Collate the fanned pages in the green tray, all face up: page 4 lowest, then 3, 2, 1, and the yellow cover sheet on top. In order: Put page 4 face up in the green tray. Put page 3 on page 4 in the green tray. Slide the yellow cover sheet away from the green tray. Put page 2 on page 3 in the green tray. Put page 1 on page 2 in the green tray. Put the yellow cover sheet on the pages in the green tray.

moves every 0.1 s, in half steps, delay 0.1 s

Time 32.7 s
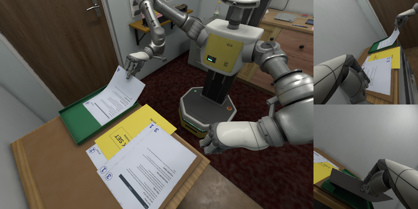C550 R458613394450574455445433450000t517542635i519557636m507548568r489547560e482552508 L535601295476597502597524492000t523452587i519448634m506453580r489457572e630601338

R451534455510500488500t502514495 L503500503
R455528460510500488500t502514495
R460524464509500490500t502514495
R470516473506500493500t502514495
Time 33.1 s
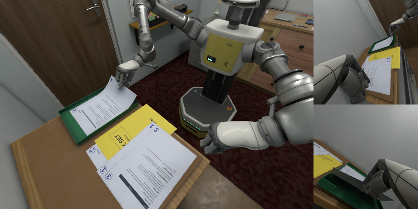C550 R447621384458582462439443445000t517542635i519557636m507548568r489547560e481556496 L535601296476597502597524492000t523452587i519448634m506453580r489457572e630601338

R481508484503500497500t502514496
R491504493501500497500t502514496
R497502499t502514495
Rt502514495
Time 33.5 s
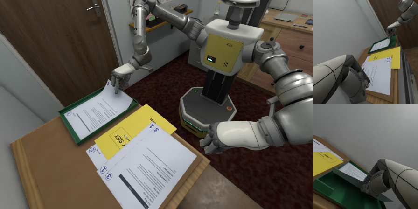C550 R444623381460584464438446444000t517543635i519557636m507548568r489547560e481556493 L535601296476597502597524492000t523452587i519448634m506453580r489457572e630601338

Rt502514495
Rt502514495
Rt502514495
Rt502514495
Rt502514495
R501500502t502514495
Rt502514495
Rt502515495
Rt502515496
R501500502503500497500t501512496i500489496r500499500
R499498503511500489500t498492501i498508502m500499504r500498504
R501494502515500484500t494465501i497536502m500498508r500497507
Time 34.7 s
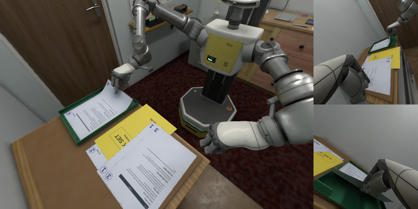C550 R444623381462586465436448443000t517543635i518558636m507548568r489547560e482555493 L535601296476597502597524492000t523452587i519448634m506453580r489457572e630601338

R507492506514500482500t492454499i498547500m500500507r500499506
R514494514513500484500t494463498m500500505r500499506
R526492524510498488500t497481497i500518497m500501504r500499505e511482511
R533492524508500493500m500500504e511484511
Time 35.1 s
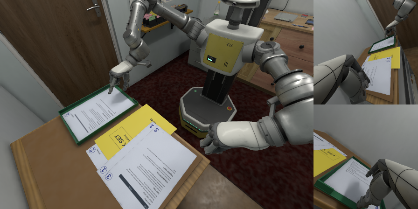C550 R446622383471592474431461438057t510501635i516601637m507547576r489544568e484553493 L535601296476597502597524492000t523452587i519448634m506453580r489457572e630601338

R530494506503500497500t500498499e507492495
R530502482
R541504461
R555504447500498500500
